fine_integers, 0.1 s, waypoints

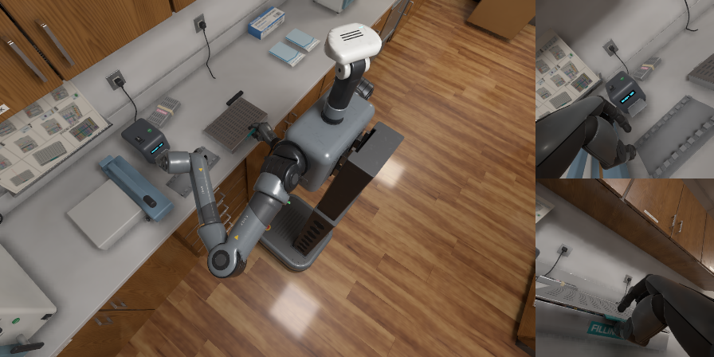R 415 -39 47, 80 5 -59, 58 -30 76, 7, tips 17 30 124, 25 62 125, 6 44 75, -13 41 67. L 457 373 173, 1 -1 -100, -100 -1 -1, 10, tips 17 -28 124, 25 -65 125, 6 -44 75, -13 -40 67. Base. Camera -122 539 1121, 26 -36 -90, -76 -65 4
41452,-3896,4688,19482,14565,10240,655,1651,2998,12352,2488,6225,12497,560,4381,7467,-1313,4056,6686,45720,37277,17309,22272,-22152,124,1023,1661,-2765,12353,2514,-6496,12483,560,-4380,7508,-1307,-3999,6708,0,0,0

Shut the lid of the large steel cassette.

41031,-3935,4387,19576,14648,10083,537,1687,3062,12299,2485,6291,12477,560,4378,7566,-1314,4055,6729,45689,37210,17297,22271,-22153,123,1145,1655,-2782,12350,2492,-6468,12482,560,-4380,7553,-1309,-4047,6692,3,-3,6
